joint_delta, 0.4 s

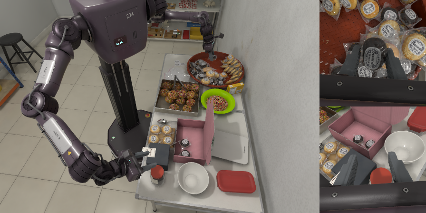R joints 50 50 -56 64 -66 35 -165, 558 -212 240, 12 85 -51, 99 -14 0, 50. L joints -51 29 60 101 -66 -28 -112, 202 615 162, 31 18 -93, 52 -85 1, 39. Torso joints 794. Base. Camera 852 -371 971, -51 39 -77, 63 77 -3

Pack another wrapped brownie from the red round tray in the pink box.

R499500500500500500500500 L510442421633544454471499 B500500500
